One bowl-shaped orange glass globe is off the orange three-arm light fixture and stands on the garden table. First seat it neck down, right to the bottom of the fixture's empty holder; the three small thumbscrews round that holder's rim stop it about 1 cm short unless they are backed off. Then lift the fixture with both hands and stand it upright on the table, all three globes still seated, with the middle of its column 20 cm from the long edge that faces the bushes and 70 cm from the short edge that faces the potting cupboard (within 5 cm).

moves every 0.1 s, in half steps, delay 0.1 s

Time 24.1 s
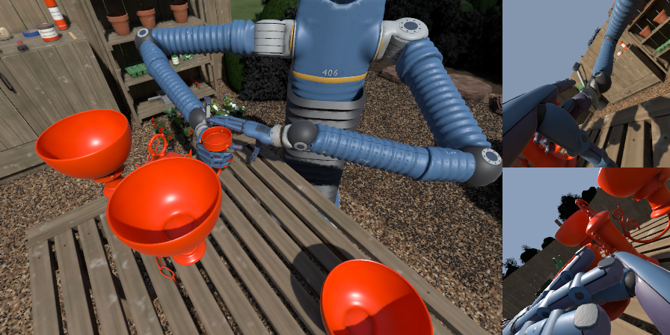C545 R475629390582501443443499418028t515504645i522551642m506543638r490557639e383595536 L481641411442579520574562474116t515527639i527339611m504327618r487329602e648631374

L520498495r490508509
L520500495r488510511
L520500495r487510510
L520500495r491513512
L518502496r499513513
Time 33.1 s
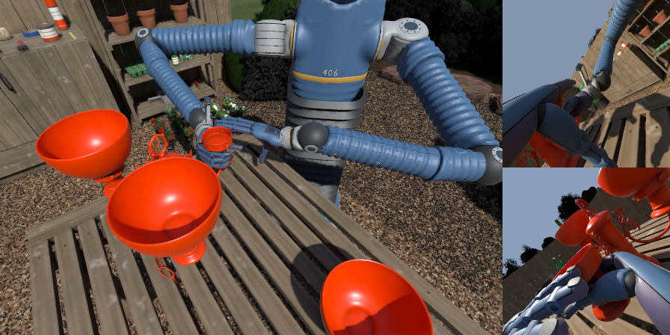C545 R475629389582501443443499418028t515504645i523551642m506543638r490557639e383595536 L487641408441578519574562474116t515527639i527339611m504327618r481333607e655631375

L516502496r499505506
L515502495r500507508e512498501
L515502495r501512513
L513502496r501515516
Lr501515516
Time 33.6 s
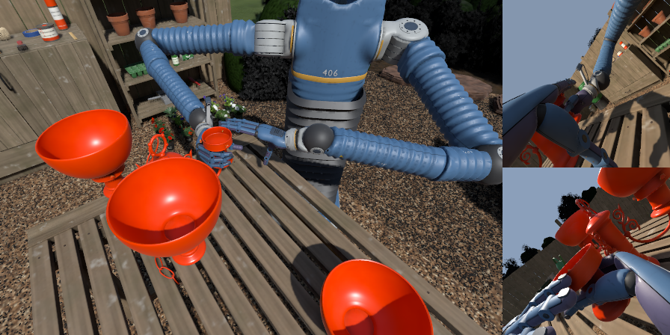C545 R475629389583501444444499417028t514504645i523551642m506543638r490557639e383595536 L491641407441578519574562474116t515527639i527339611m504327618r482333607e658631375

hold
Lr500514515
Lr499514515
hold
L504500503r498514515
L504490504
Rt501512501i499489496r499497500 L503484505r498514515
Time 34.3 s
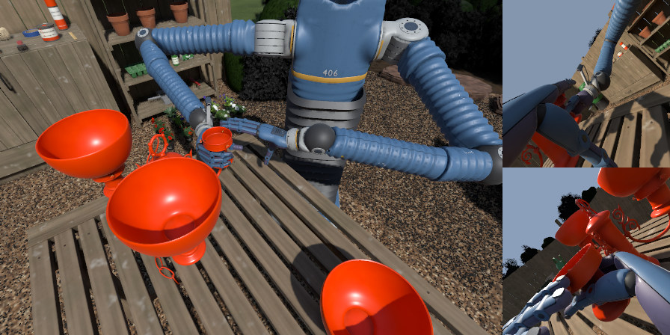C545 R475629389582501443443499418028t514504645i523551642m506543638r490557639e383595536 L491640407441578520574562474116t515527639i527339611m504327618r480336611e659630375

L501482506r500515515
L492484511r502513512
Rr499495499 L475490517r504508508
L459498521r506501501
L453502521r505492492e444492490
